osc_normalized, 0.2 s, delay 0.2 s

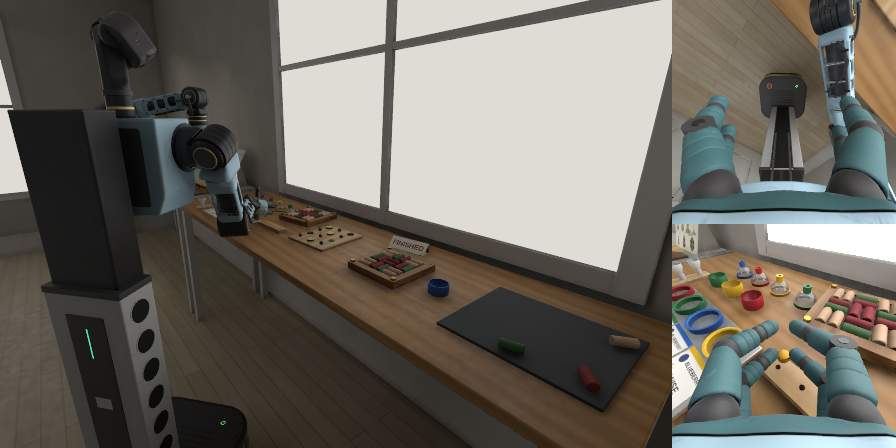R 707 -79 881, 95 7 -31, 8 -100 0, 10, tips 19 -13 131, 19 13 131, -19 14 132, -19 -15 132. L 369 -7 1123, 0 0 -100, 0 -100 0, 112, tips 19 66 131, 19 -66 131, -19 -66 131, -19 66 131. Base. Camera -738 -723 1283, 93 20 -29, 21 -98 0

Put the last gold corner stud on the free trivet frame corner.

[-0.131, -0.266, 0.015, 0.003, -0.007, -0.104, 0.82, 0.000, 0.000, 0.000, 0.000, 0.000, 0.000, 0.000, 0.000, 0.000, 0.000, 0.007, -0.007, -0.001, -0.003, 0.000, 0.000, 0.000, 0.000, -1.00, 0.000, 0.000, 0.000, 0.000, 0.000, 0.000, 0.000, 0.000, 0.000, 0.000, 0.000, 0.000, 0.000, 0.000, 0.000]
